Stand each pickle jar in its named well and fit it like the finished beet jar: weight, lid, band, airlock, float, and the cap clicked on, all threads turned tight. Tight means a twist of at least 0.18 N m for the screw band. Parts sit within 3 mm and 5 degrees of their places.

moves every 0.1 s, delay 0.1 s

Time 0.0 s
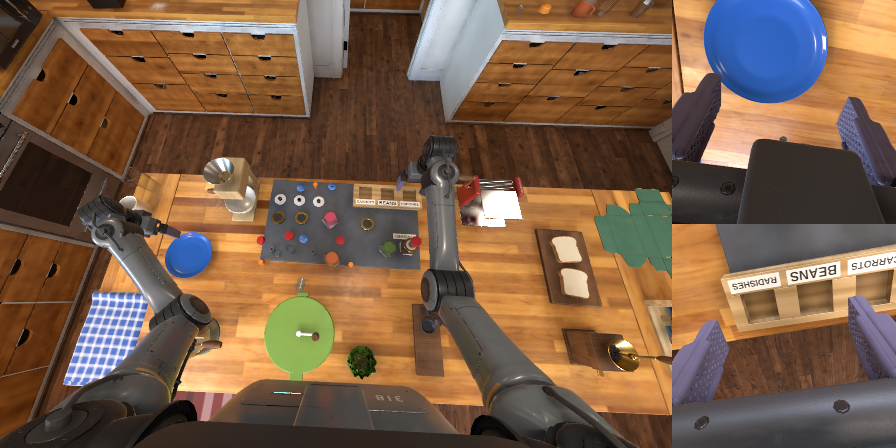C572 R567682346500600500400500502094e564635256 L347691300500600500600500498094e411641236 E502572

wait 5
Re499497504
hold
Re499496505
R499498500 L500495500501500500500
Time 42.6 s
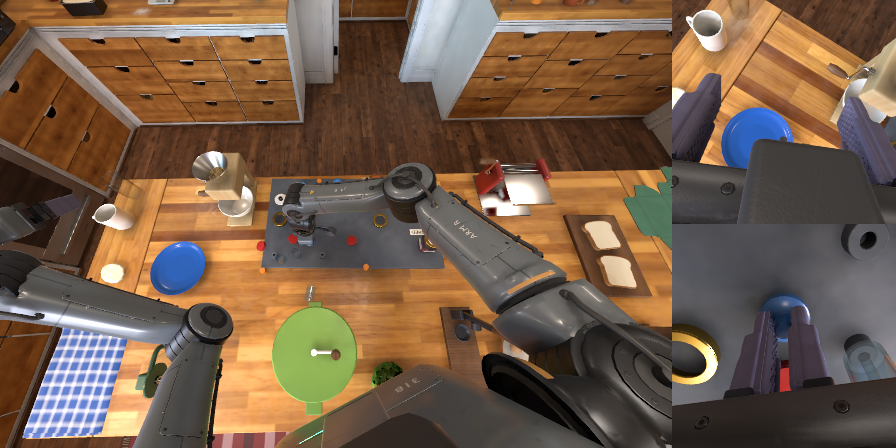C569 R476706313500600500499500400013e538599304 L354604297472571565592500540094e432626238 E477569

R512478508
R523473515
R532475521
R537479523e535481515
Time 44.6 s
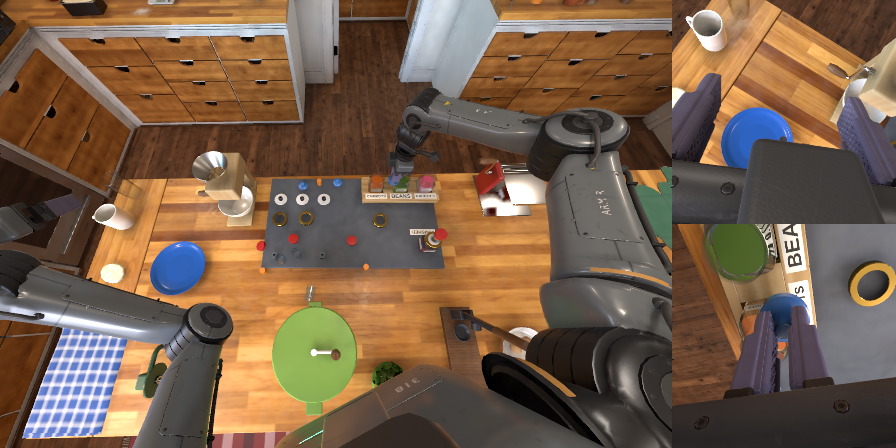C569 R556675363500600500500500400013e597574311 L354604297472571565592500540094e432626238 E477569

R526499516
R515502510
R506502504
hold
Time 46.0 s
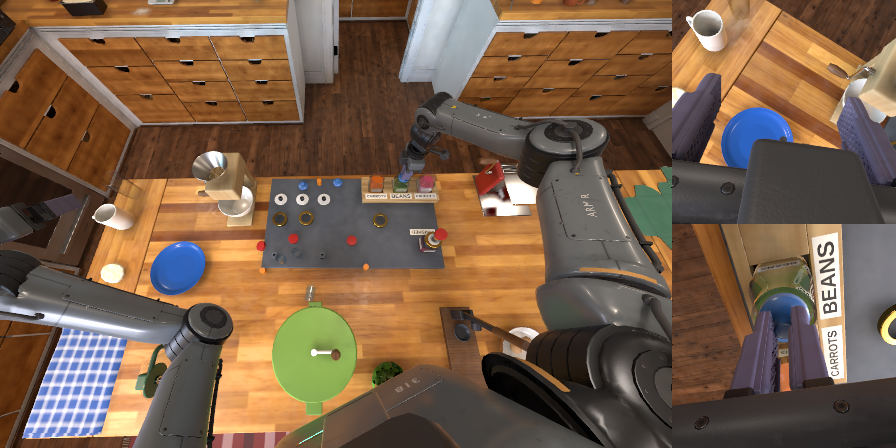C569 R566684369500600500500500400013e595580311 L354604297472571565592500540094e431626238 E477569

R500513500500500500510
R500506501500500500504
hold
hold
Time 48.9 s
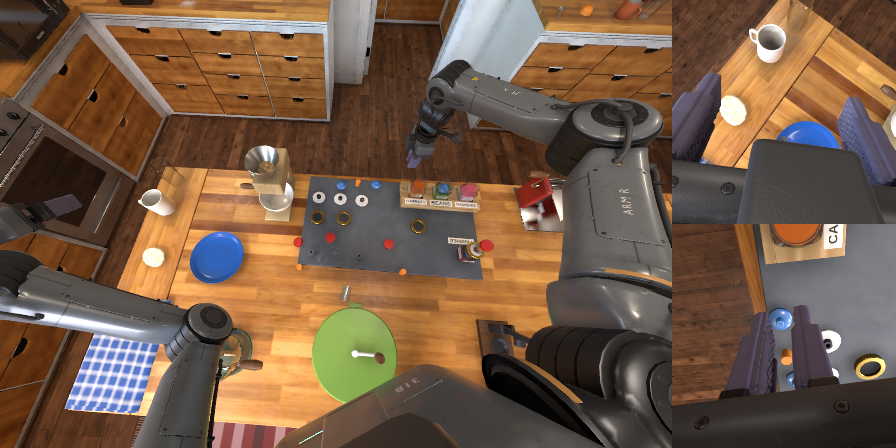C568 R559663371500600500501500400017e599569311 L347603297471570565591500541094e429626239 E477569

B523546524
B519538519
B514527514
B507515508
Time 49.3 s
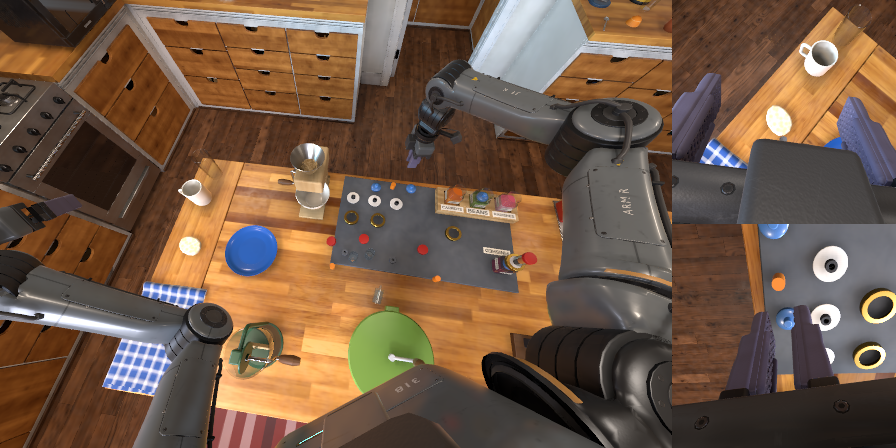C568 R558664372500600500501500400017e594569313 L346603298471570565591500540094e425626239 E477569

hold
hold
hold
hold
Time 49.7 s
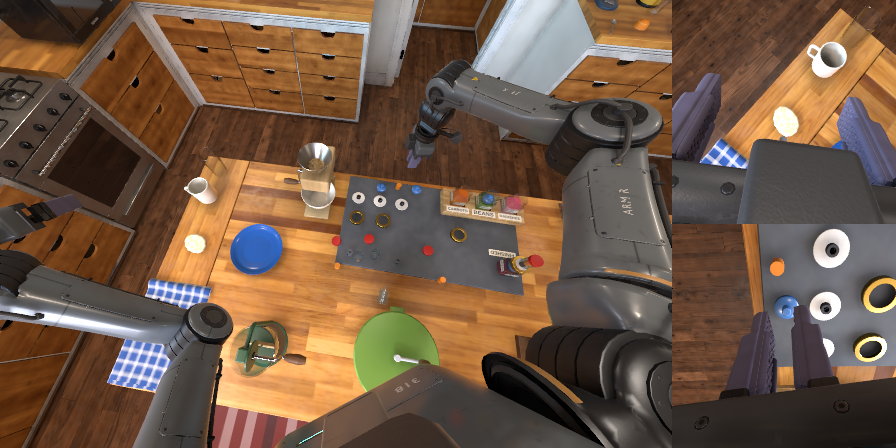C568 R564664368500600500500500400017e599569309 L351604296472571565592500540094e429626237 E477569

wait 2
E499500
E485500
E458500
E426500
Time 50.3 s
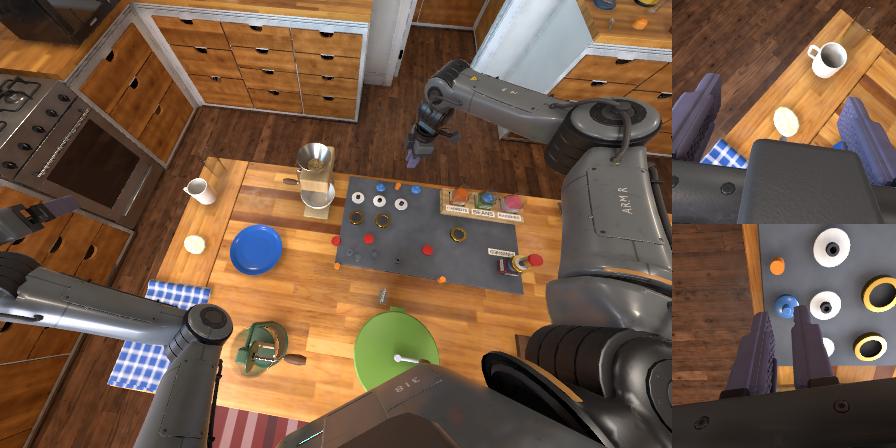C568 R563664369500600500500500400017e598569309 L351603295472571565592500540094e429626237 E476569

E404500
E401500
E420500
hold
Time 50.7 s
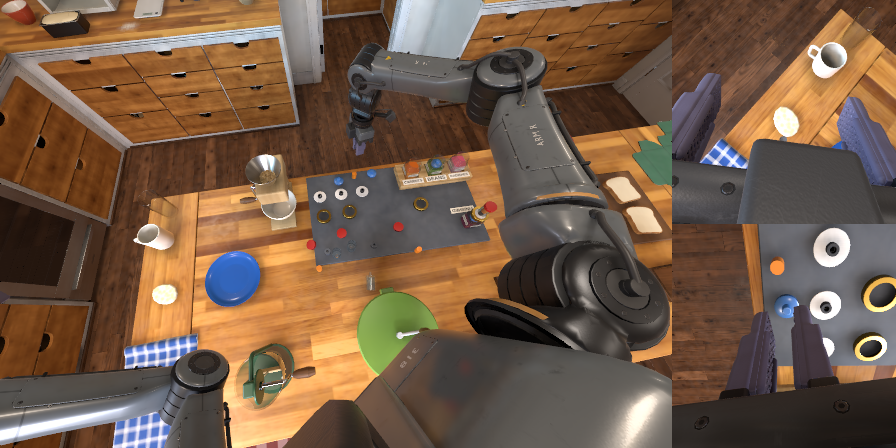C568 R518664385500600500531500405017e570570340 L339604249453571553574500567094e432627218 E455569

hold
hold
hold
hold
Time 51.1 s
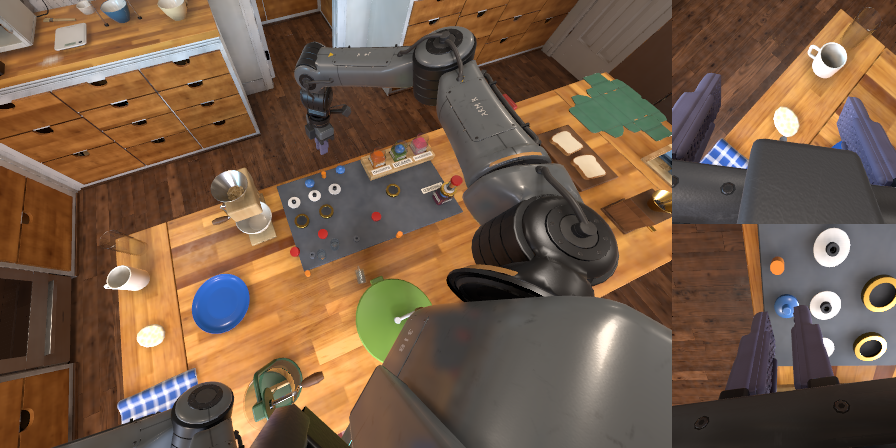C569 R487666385500600500551500414017e548572352 L342606214442571541558500581094e439629203 E446569

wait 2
R499499499500500500511
R496499498
R492507497
R488517495
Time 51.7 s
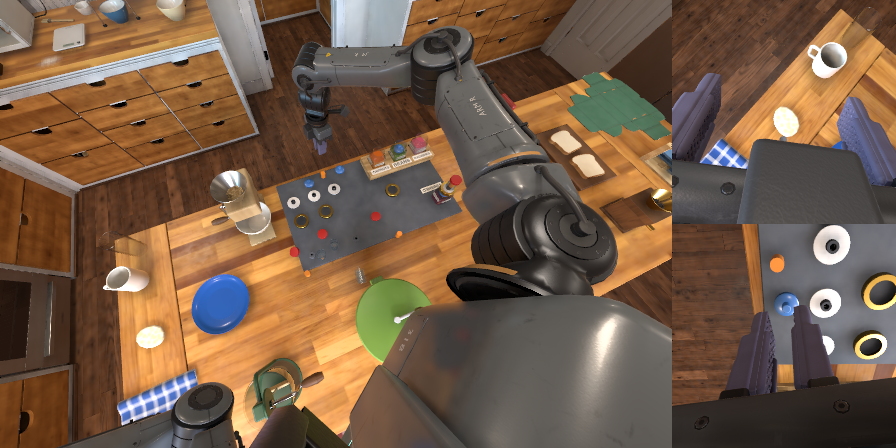C569 R485666385500600500552500414017e547572353 L342606213442571541558500582094e440629203 E446569

R483528492
R480535491
R479538490
R480539490
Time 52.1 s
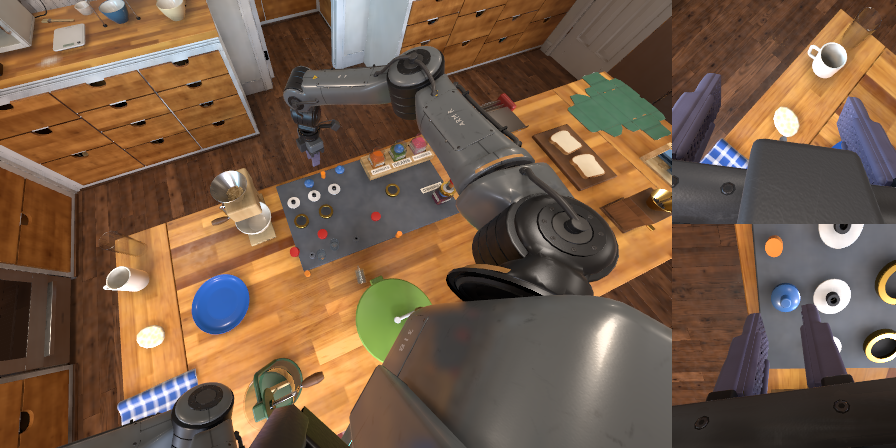C569 R478680381500600500552500414028e538578350 L342606213442571541558500582094e440629203 E446569

R484538492
R489534495
R494525498
R497515499
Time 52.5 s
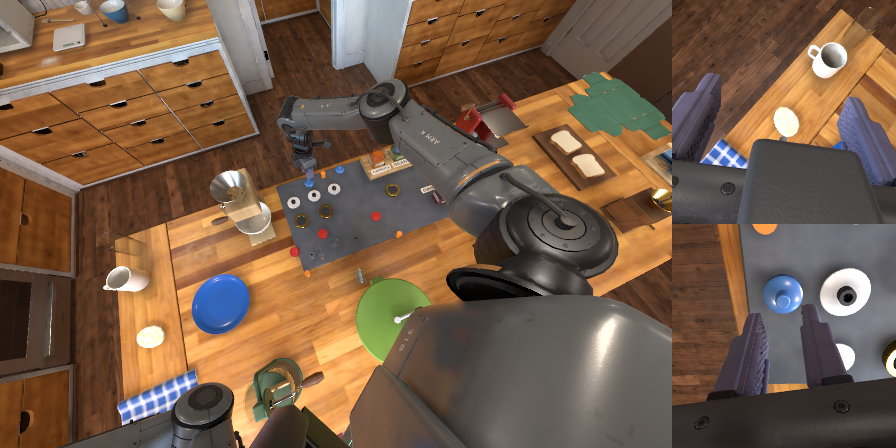C569 R471696378500600500552500414028e526589344 L342606213442571541558500582094e440629203 E446569

R499507500
hold
hold
R500504501
R500510501
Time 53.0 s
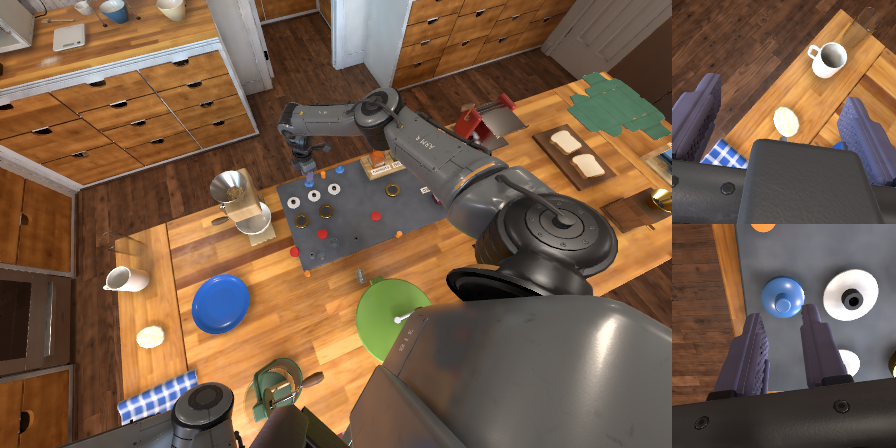C569 R471698378500600500552500414028e524591342 L342606213442571541558500582094e440629203 E446569

R500517500
R500521500
R500519500
R500513500
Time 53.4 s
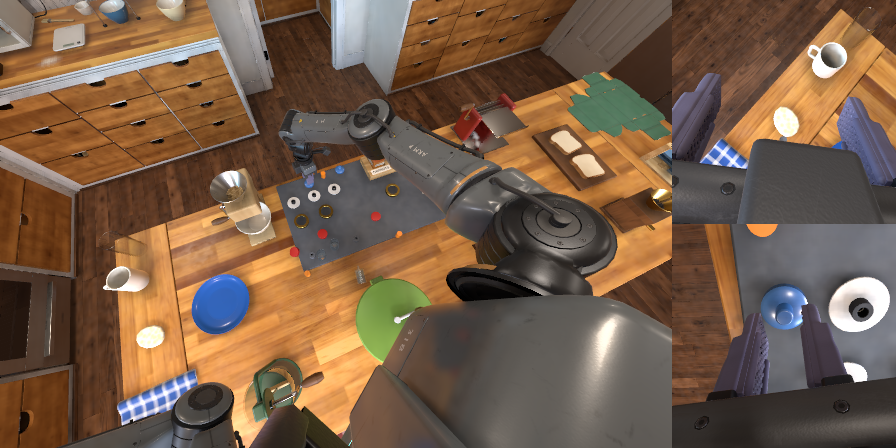C569 R471705378500600500552500414028e520597338 L342606213442570541558500582094e440629203 E446569

R500506501
hold
hold
R500500500500500500481
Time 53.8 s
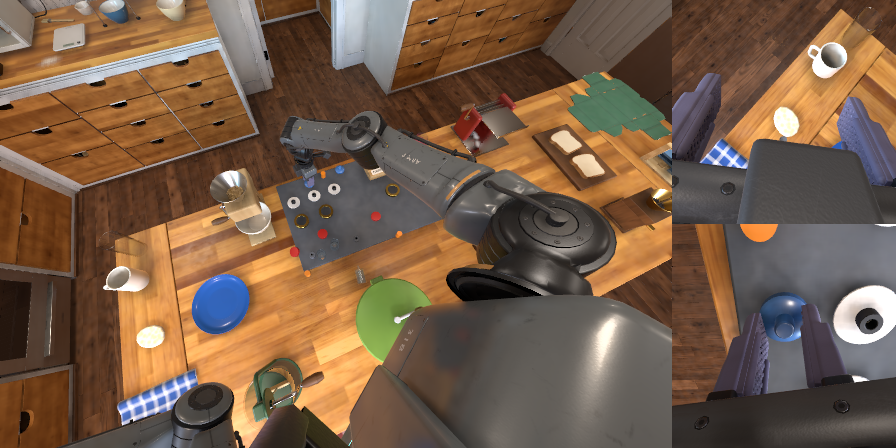C569 R471709378500600500552500414028e518600336 L342606213442571541558500582094e440629203 E446569

hold
hold
hold
hold
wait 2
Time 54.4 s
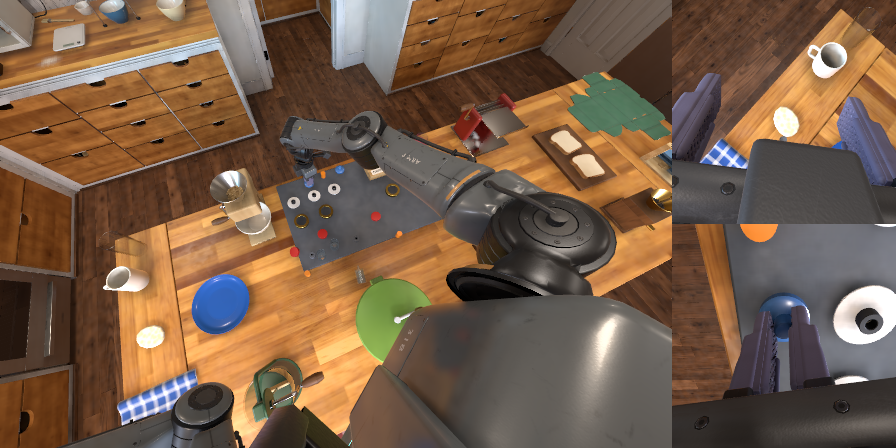C569 R471709378500600500552500414013e518600336 L342606213442571541558500582094e440629203 E446569

hold
R500498500500500500495
R501493500
R503485502
R514476506
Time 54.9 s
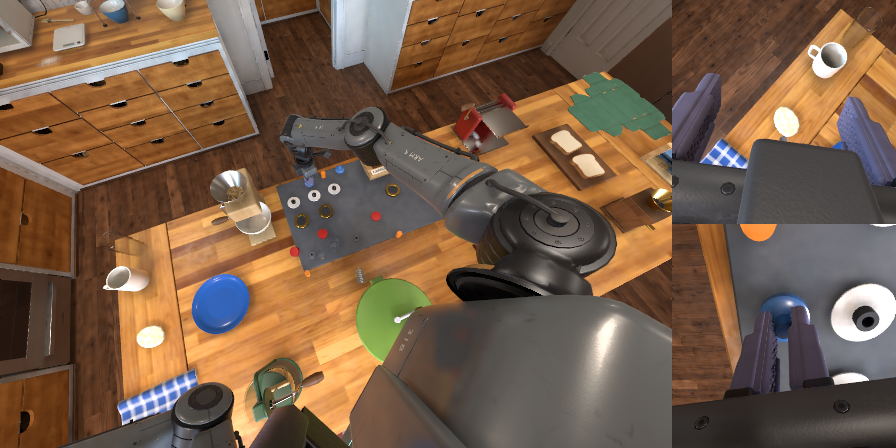C569 R471707378500600500552500414013e519598337 L342606213442571541558500582094e440629203 E446569

R527470509e539472528
R537471512
R543476513
R546480513
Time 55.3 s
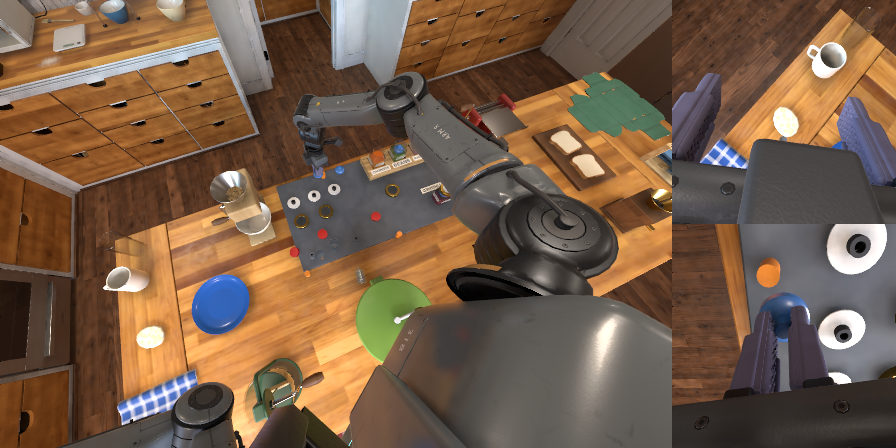C569 R484695383500600501552501414013e535588348 L342606213442570541558500582094e440629203 E446569

R546481514
R546483515
R546485515
R547486515
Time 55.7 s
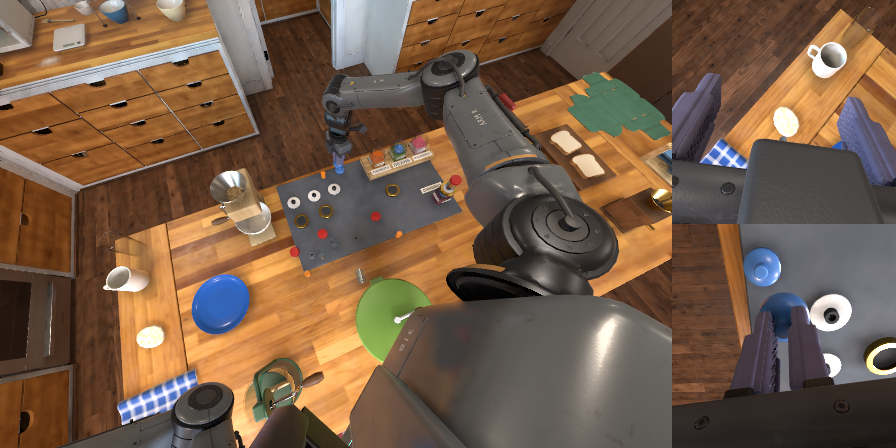C569 R505686389500600500552500414013e556581353 L342606213442571541558500582094e440629203 E446569

R548485515
R548485515
R547487515
R545489515
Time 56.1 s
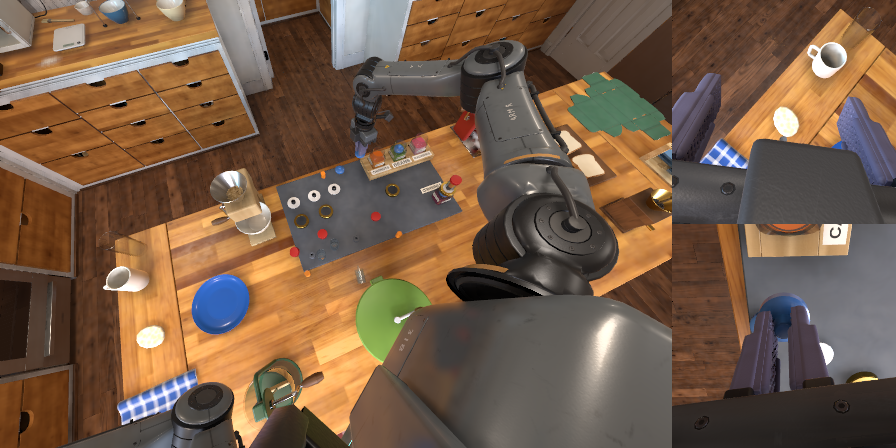C569 R526680396500600500552500414013e573577352 L342606213442571541558500582094e440629203 E446569

R542491514
R531496510
R519500506
R508501502
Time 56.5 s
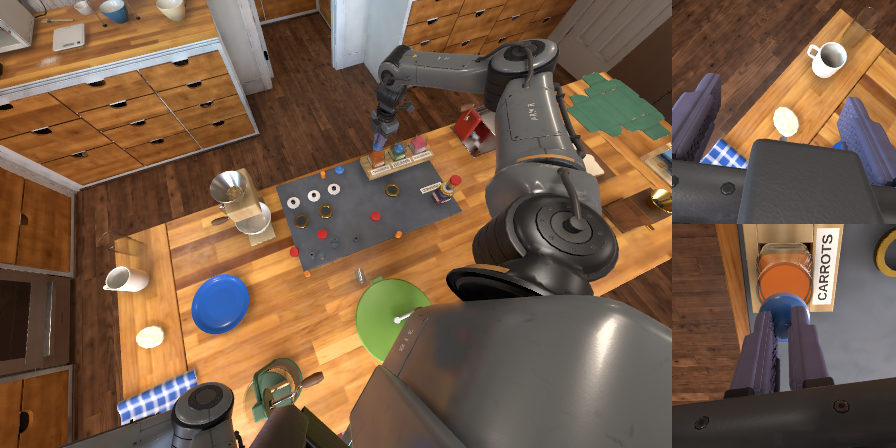C569 R543677401500600500552500414013e584575350 L342606213442571541558500582094e440629203 E446569

hold
R500500500
hold
R500501500
R500506500e496498502
R500513500
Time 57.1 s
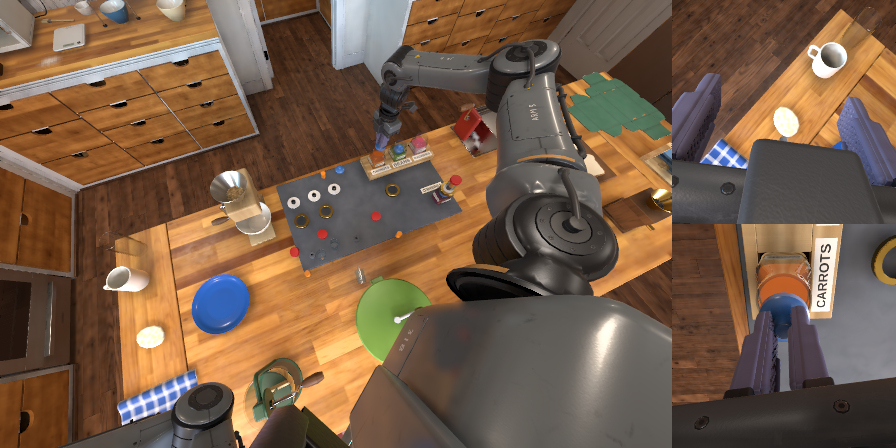C569 R543678401500600500552500414013e584575350 L342606213442571541558500582094e440629203 E446569

R499517501
R500521500
R500521500
R500519500
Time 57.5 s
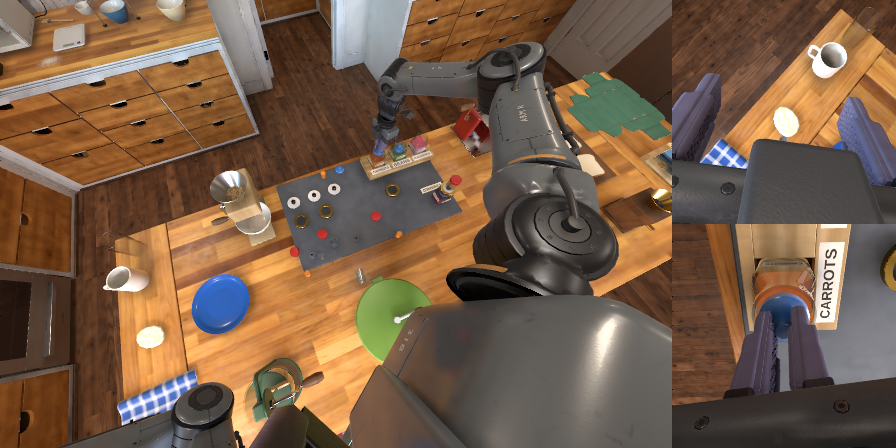C569 R543686402500600500552500414013e581576351 L342606213442571541558500582094e440629203 E446569

R500516500
R500513500500500500510
R500507500500500500504
R500502500
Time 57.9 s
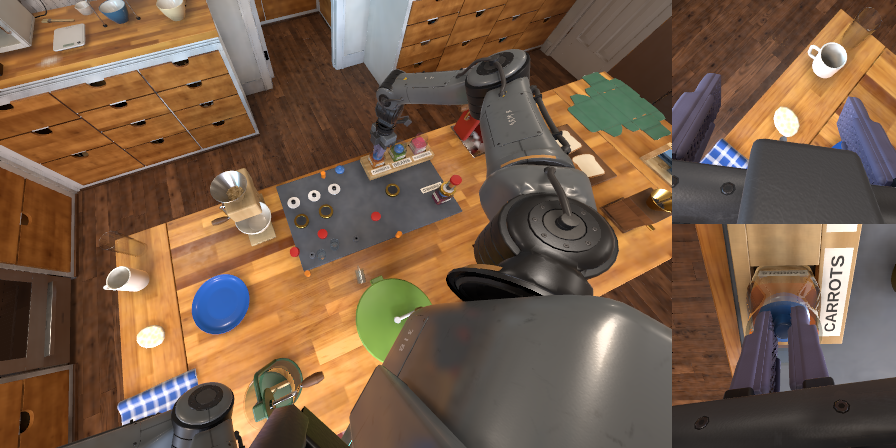C569 R543693402500600500552500414013e578580351 L342606213442571541558500582094e440629203 E446569

hold
hold
hold
R500499500
R500493500
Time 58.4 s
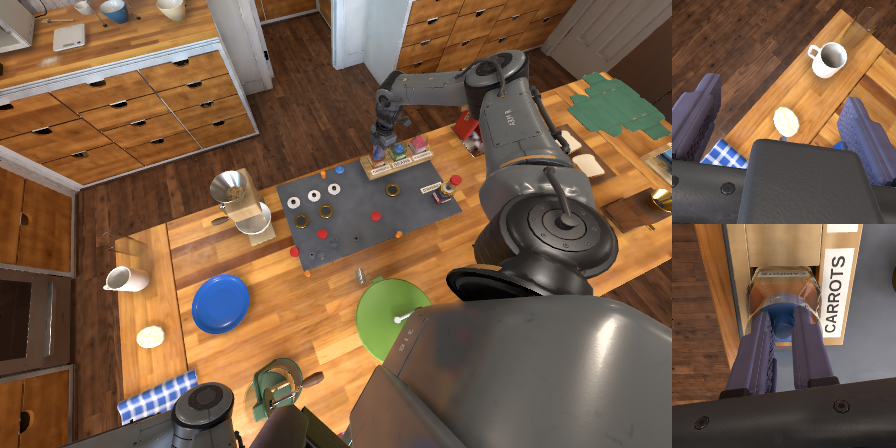C569 R543693402500600500552500414017e577580351 L342606213442571541558500582094e440629203 E446569

R500487500500500500511
R498482500
R493480499
R480486498
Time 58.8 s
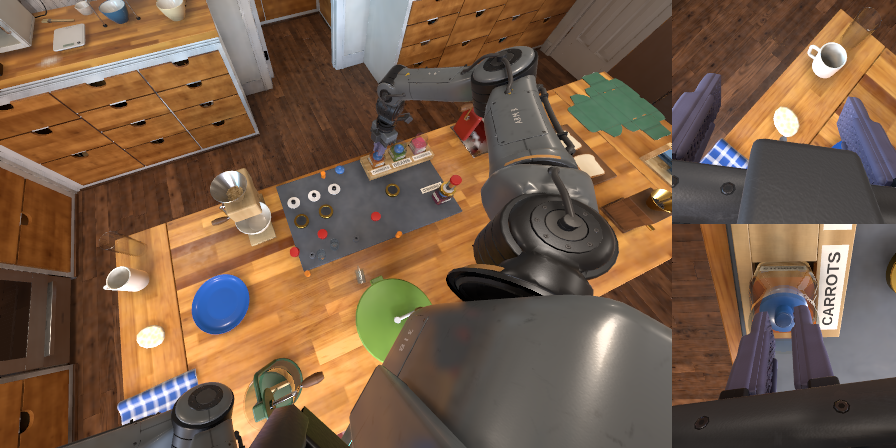C569 R543688401500600500552500414017e580578351 L342606213442571541558500582094e440629203 E446569

R467495495
R458504493
R455510493
R453514493
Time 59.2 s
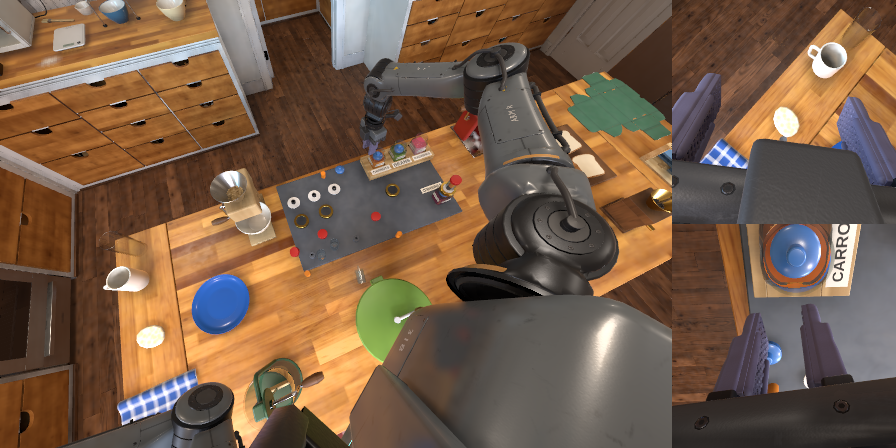C569 R530685400500600500552500414028e573578352 L342606213442570541558500582094e440629203 E446569

R454516494
R459519494e459512498
R465521494
R478519497
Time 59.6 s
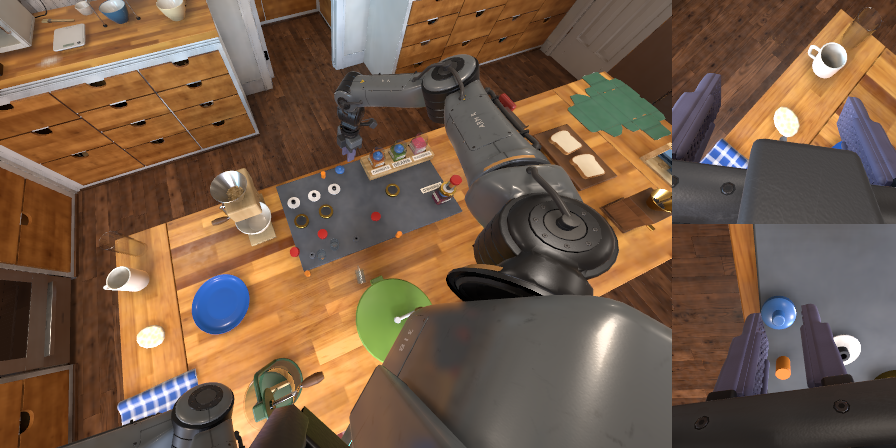C569 R510692397500600500552500414028e555583352 L342606213442570541558500582094e440629203 E446569

R491515499
R498508500
R500502500
hold
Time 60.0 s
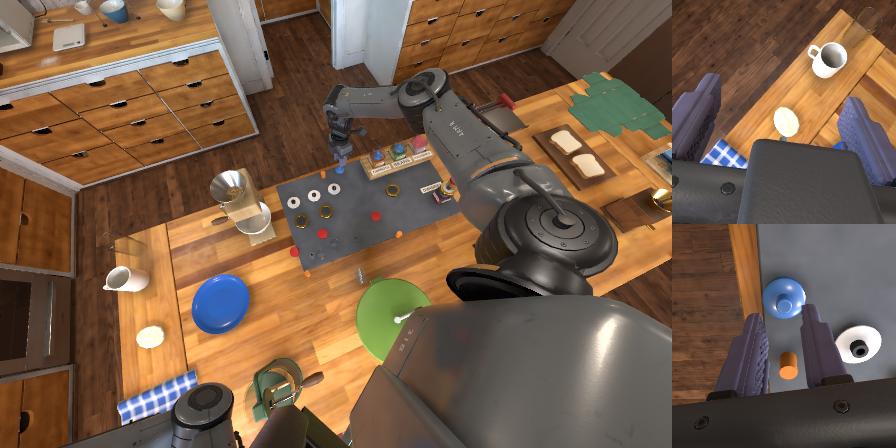C569 R504698396500600500552500414028e547588350 L342606213442571541558500582094e440629203 E446569

hold
hold
R500505500
R500511500
R500517499
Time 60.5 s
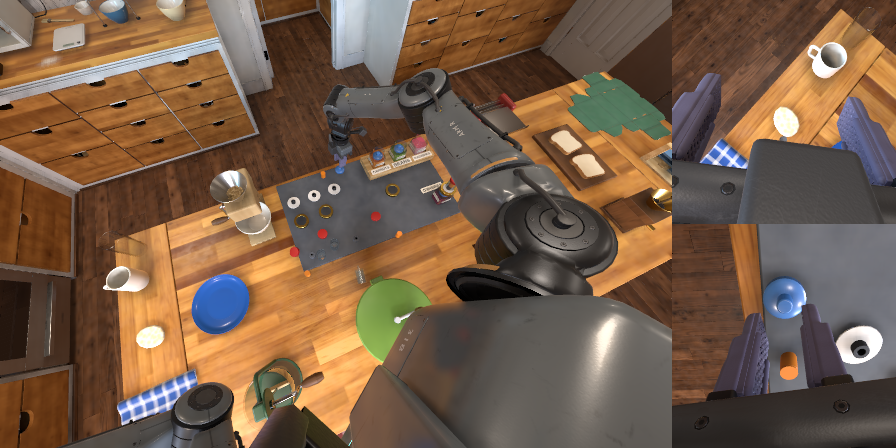C569 R504699396500600500552500414028e546588350 L342606213442570541558500582094e440629203 E446569

R500521500
R500518500
R500512500
R500506501
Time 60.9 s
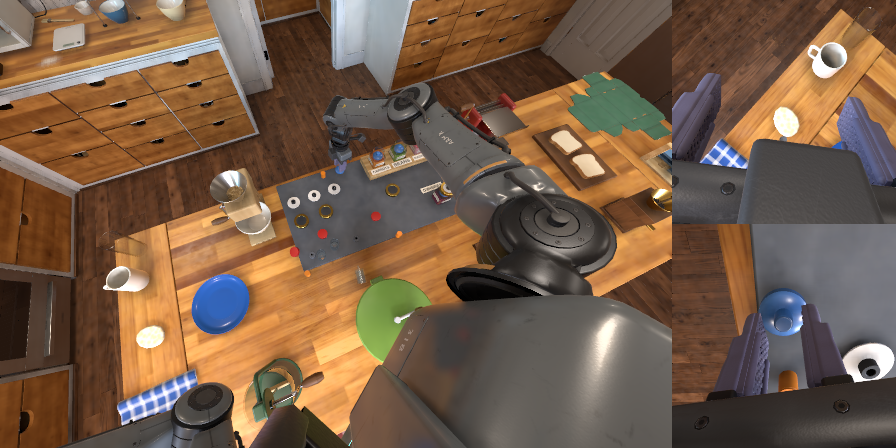C569 R504707395500600500552500414028e542594348 L342606213442571541558500582094e440629203 E446569

hold
hold
R500500500500500500481
hold
hold
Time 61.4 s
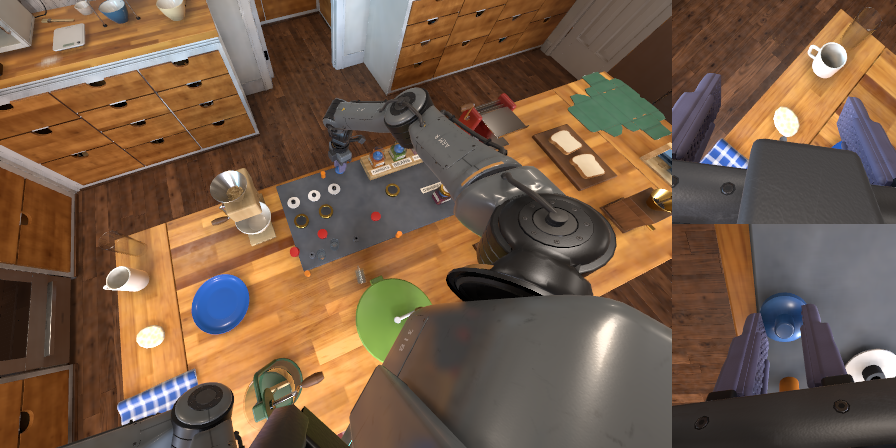C569 R504709396500600500552500414028e541595347 L342606213442571541558500582094e440629203 E446569

hold
hold
hold
R500499499
R500493500500500500495
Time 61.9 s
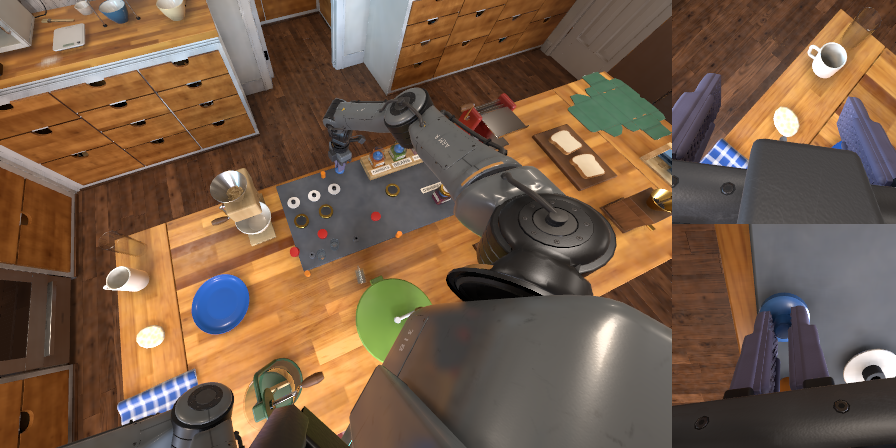C569 R504709396500600500552500414013e541596347 L342606213442571541558500582094e440629203 E446569

R501484501
R505472502
R511462503500501500500
R520459506
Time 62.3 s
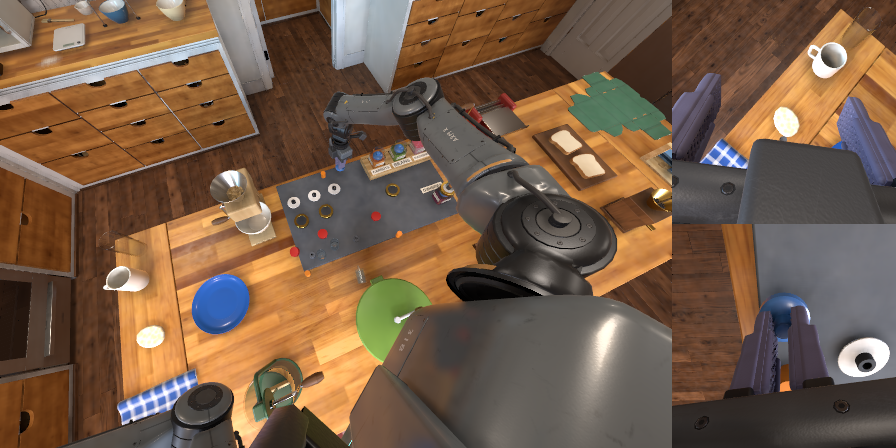C569 R505699396500600500552500414013e550587351 L342606213442570541558500582094e440629203 E446569

R528462508499502500500
R537469510
R542476511500502500500e535482502
R545483512500503500500
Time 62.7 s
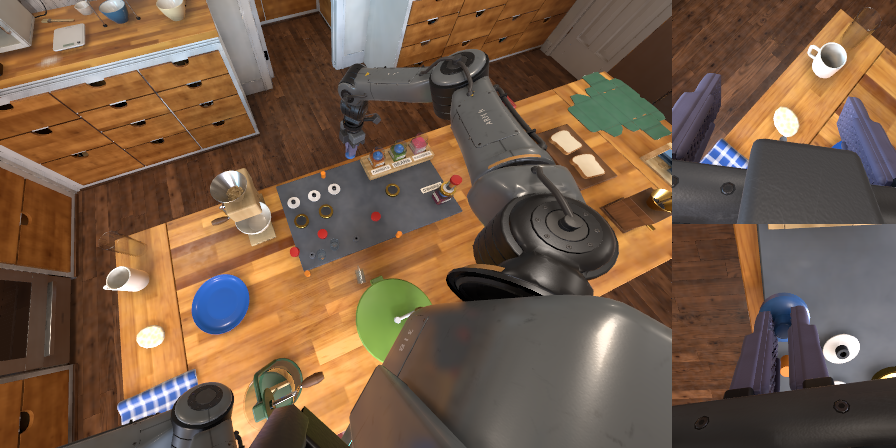C569 R517685399500600500550500413013e562580353 L342606213442570541558500582094e440629203 E446569

R546488513500503500500
R548492514500503500500
R549494514500503500500
R549495514500503499500
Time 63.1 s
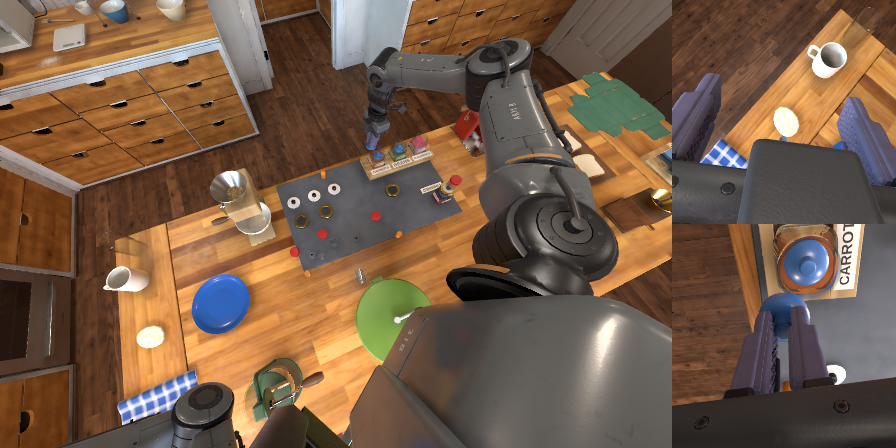C569 R537679405500600500546500411013e576576352 L342606213442571541558500582094e440629203 E446569

R548496513500503499500
R548496513500503500500
R549496514500503500500
R549497514500502500500
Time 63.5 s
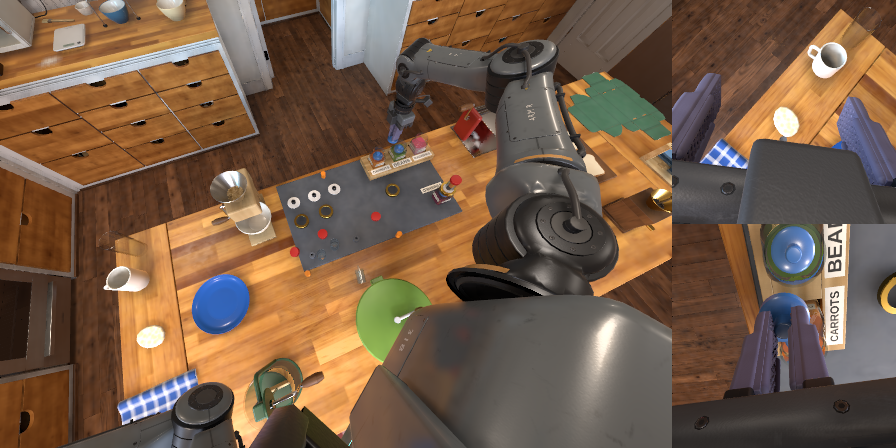C569 R559677411500600500541500409013e585575350 L342606213442570541558500582094e440629203 E446569

R548497514500502500500
R546498513500503499500
R541500512500503499500
R529503509
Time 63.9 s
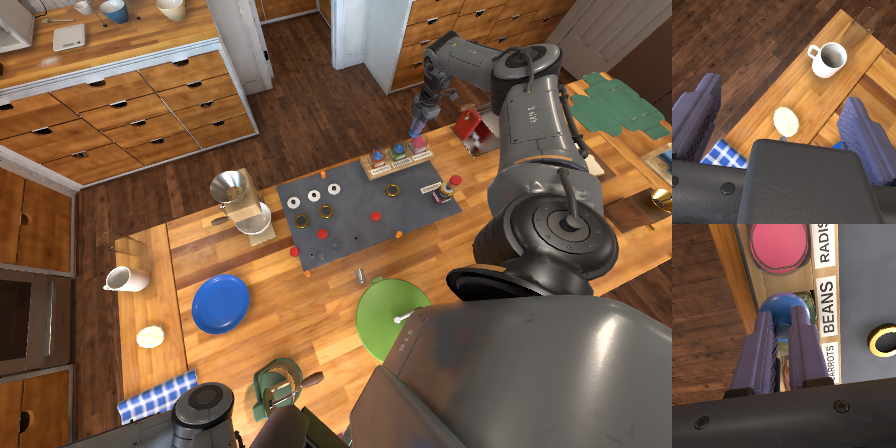C569 R581676417500600500538499407013e586576349 L342606213442571541558500582094e440629203 E446569

R518504505501501500500
R508503503e500501501
R503501501e501498501
hold
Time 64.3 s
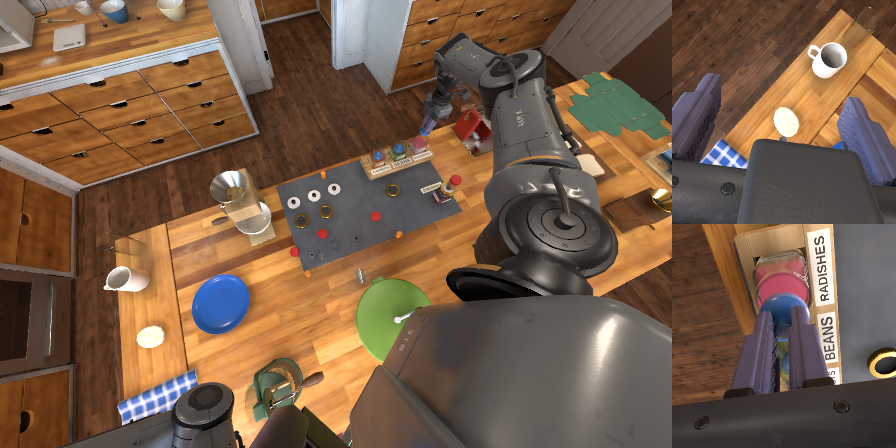C569 R590677420500600500536500407013e584579350 L342606213442571541558500582094e440629203 E446569

hold
hold
hold
R500506500
R500513500
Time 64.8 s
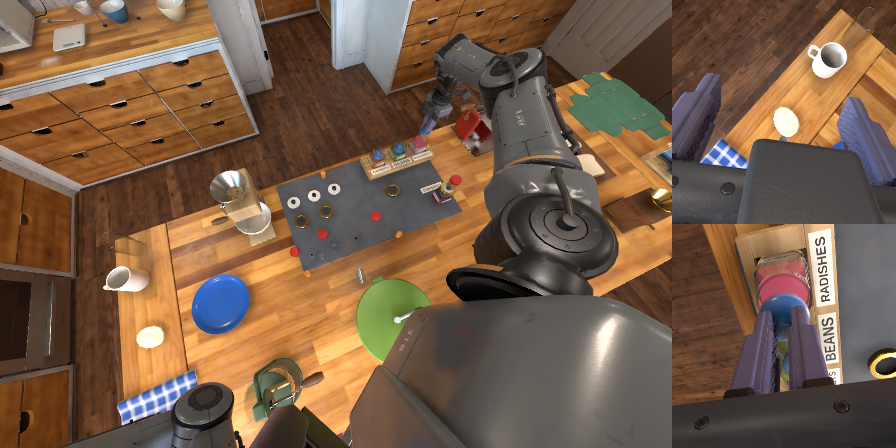C569 R590677420500600500536500407013e584579350 L342606213442571541558500582094e440629203 E446569

R500518499
R499521500
R500521501500500500500
R499520500
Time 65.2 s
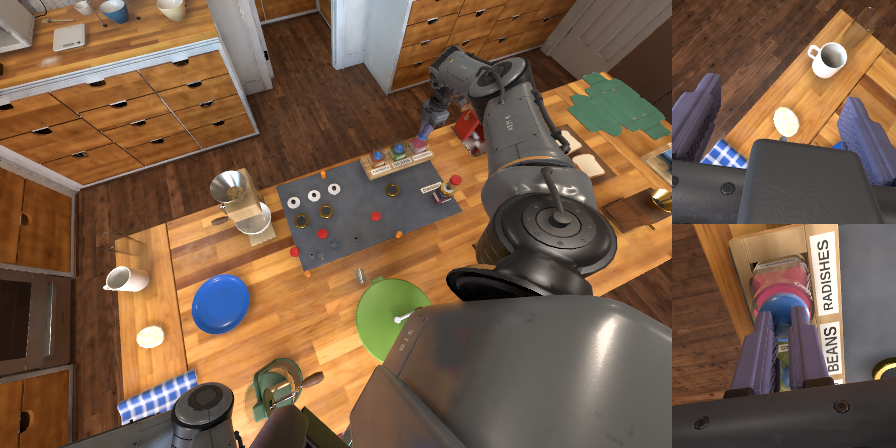C569 R590685420500600500536500407013e581584350 L342606213442571541558500582094e440629203 E446569

R500516500
R501512501500500500510
R500507501500500500504
hold
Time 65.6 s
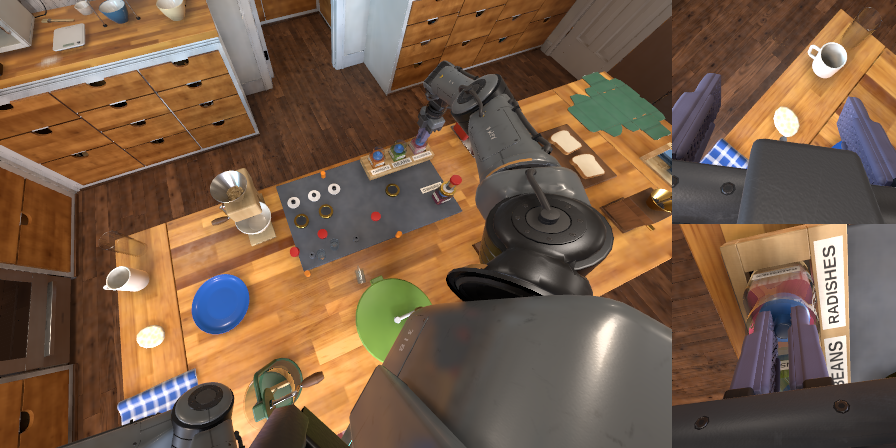C569 R590692420500600500536500407013e576591349 L342606213442571541558500582094e440629203 E446569

hold
R500499500
R500493500
R500486500500500500515
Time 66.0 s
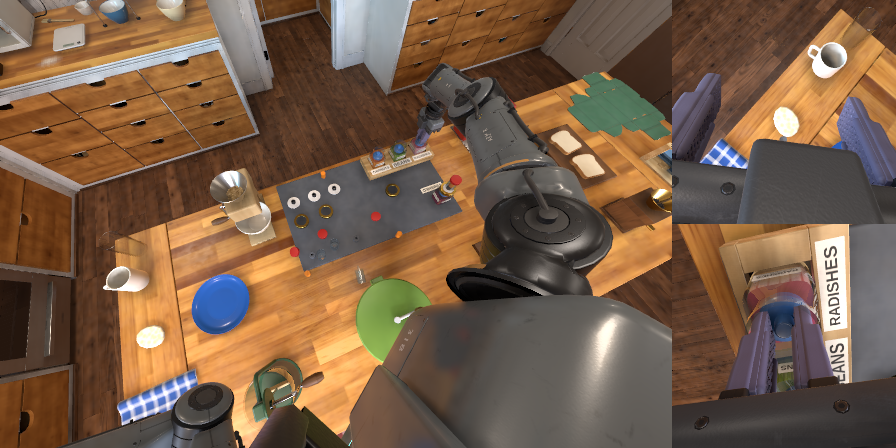C569 R590692420500600500536500407017e576591349 L342606213442571541558500582094e440629203 E446569

R496478499
R491475495
R478479489
R465486482
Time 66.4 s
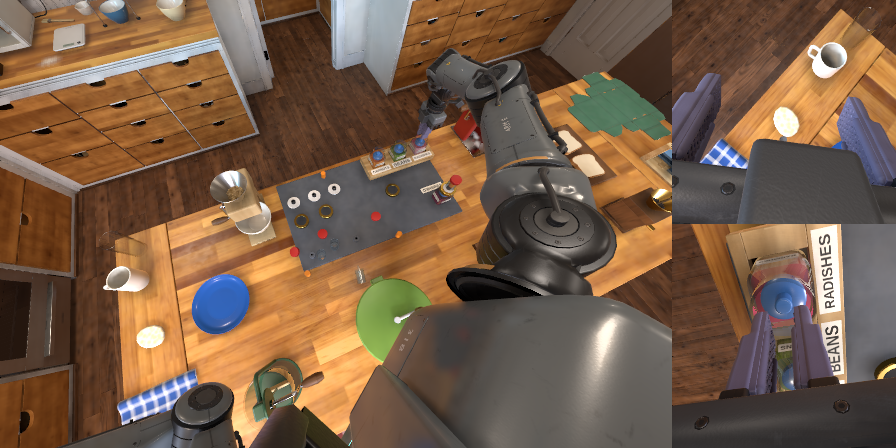C569 R588684419500600500536500407017e582582350 L342606213442570541558500582094e440629203 E446569

R457493479
R454498478
R453502477
R454504477
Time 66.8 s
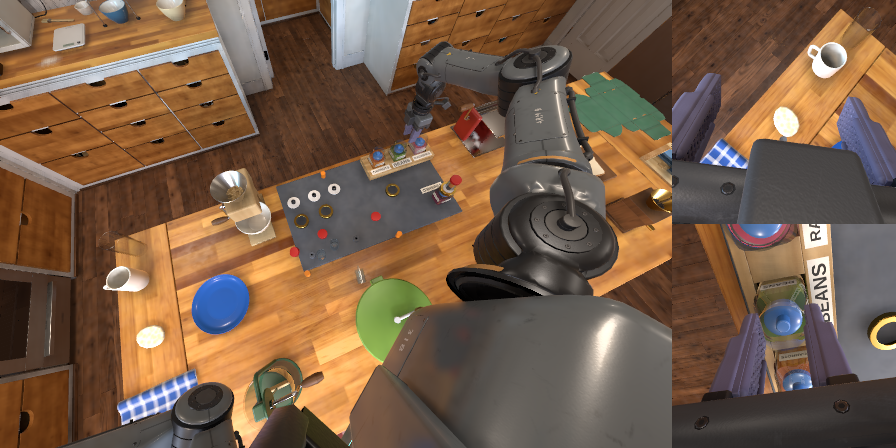C569 R570680410501600500536500407032e590576348 L342606213442571541558500582094e440629203 E446569

R455505478
R454506478e488499504
R453506478e485500504
R454506478e482501505
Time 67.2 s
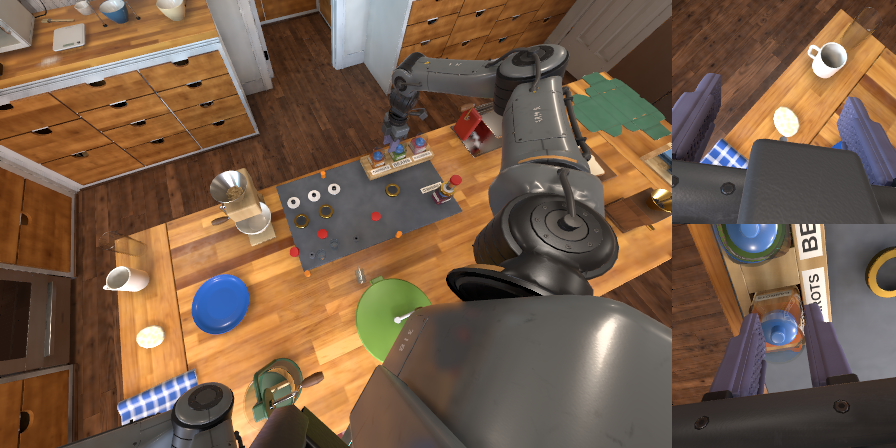C569 R550682400501600500536500407032e587576349 L342606213442571541558500582094e440629203 E446569

R455507477
R454506478
R455506478
R455506478
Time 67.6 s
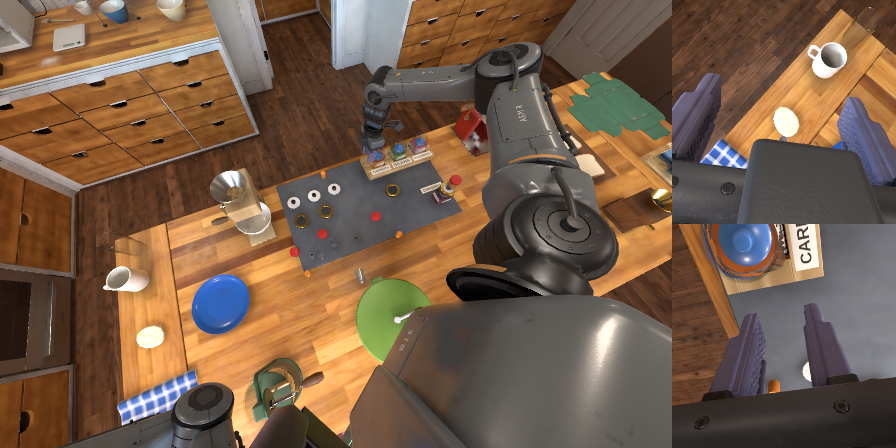C569 R529685390501600500536500407032e578577351 L342606213442571541558500582094e440629203 E446569

R454506478
R454506477
R454506478
R455506478e463505500
